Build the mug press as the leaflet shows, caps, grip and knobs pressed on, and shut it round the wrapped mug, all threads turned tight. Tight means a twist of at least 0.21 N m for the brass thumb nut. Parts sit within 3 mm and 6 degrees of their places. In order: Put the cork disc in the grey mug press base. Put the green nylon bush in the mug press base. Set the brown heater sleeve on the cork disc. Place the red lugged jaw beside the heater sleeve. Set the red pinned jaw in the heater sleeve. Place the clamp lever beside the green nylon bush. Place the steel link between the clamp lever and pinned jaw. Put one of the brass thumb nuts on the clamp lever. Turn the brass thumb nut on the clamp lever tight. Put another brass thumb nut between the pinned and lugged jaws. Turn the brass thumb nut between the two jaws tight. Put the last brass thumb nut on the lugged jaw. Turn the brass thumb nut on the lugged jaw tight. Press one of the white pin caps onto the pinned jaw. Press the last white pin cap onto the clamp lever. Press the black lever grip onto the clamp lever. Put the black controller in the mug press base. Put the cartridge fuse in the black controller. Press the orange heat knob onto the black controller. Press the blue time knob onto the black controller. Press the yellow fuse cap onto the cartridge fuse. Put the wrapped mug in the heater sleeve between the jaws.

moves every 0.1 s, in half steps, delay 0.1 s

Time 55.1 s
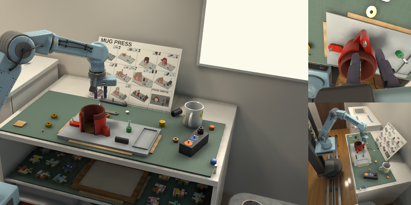C527 R452687625500600509598498517027e393617569

B500481500
B499469500
B499458501
B500449501
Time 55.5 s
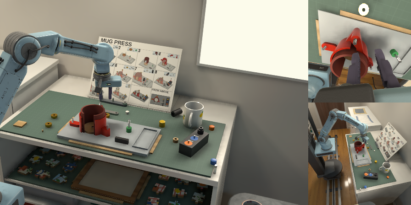C527 R459687622500600509598498517027e400617566

B499443500
B499439500
B499438501
B499437501
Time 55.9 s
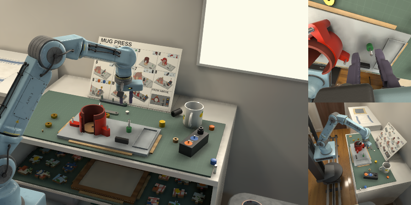C527 R485687615500600509598498518027e430617558

B499439500
B499445500
B499453501
B499461501
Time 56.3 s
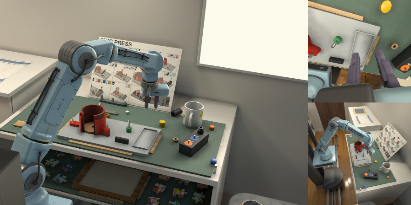C527 R507688608500600509598499518027e448617552

B500471500
B500482500
hold
hold
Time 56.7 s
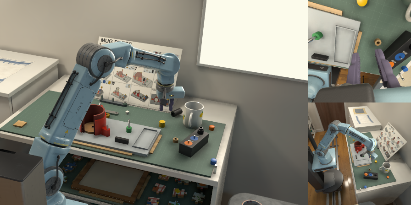C527 R520688604500600509598499518027e461617548

hold
hold
hold
R498498501
R495492507500496500500
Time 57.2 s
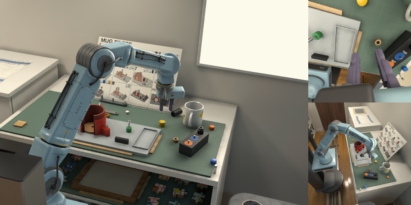C527 R519687604500600509598499518027e461617548

R486488517500492500505
R467500539497482499500
R447514562497472499500
R433522581497464499500
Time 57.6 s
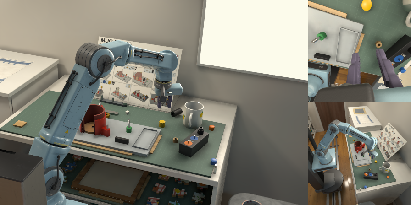C527 R516686608500600509597498525032e460617550

R429524586497460499500
R425526588497458499500
R425528588496458497500
R427526587496460497500
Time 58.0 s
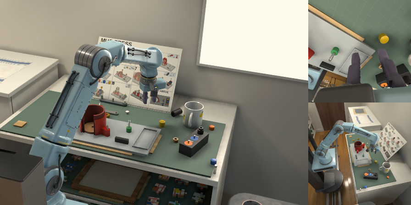C527 R501691627498600506586499552032e457622559

R425526591497460499500
R426526590499458498500
R427526587498458497500
R427526587498460497500
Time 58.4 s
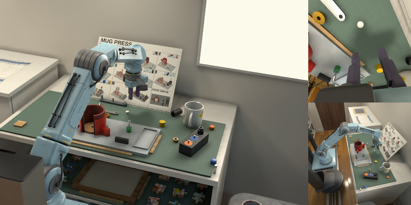C527 R483697648499600502562499578032e452634575

R429526586499460498500
R434524578499462498500
R442524569499468498500
R464524546499480498500
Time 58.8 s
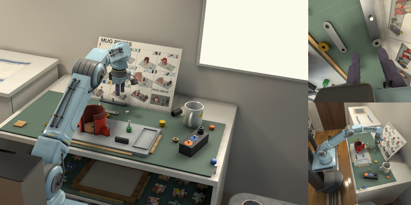C527 R470702664500600501540499591032e448646586

R482524521500490500500
R495514507
hold
hold
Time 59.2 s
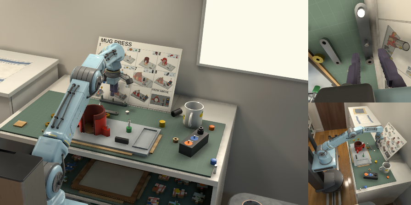C527 R464706671501600500531499595032e446655592

hold
R502518499
R502538499501502497500
R502548499
